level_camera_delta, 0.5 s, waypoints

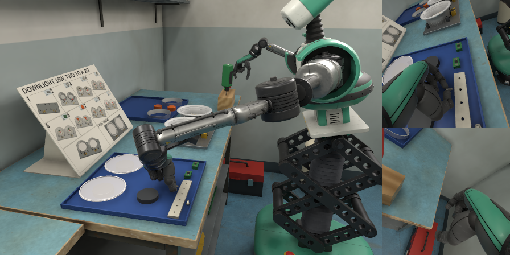R 293 330 1676, 0 100 1, -92 -1 40, 35, tips 15 13 125, 15 81 125, 6 43 74, -10 40 66, -22 39 59. L -47 439 677, 25 97 4, 15 0 -99, 0, tips 18 -36 106, 19 -55 108, 6 -44 65, -10 -42 58, -21 -41 52. Base. Camera 1229, 0 36 93, 100 0 0

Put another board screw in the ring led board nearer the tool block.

R500500500500500500501t501499500i501499500m500500500r500500499l500500500 L502466500498501508501t501496499i500502498m500500500r500501500l500500500
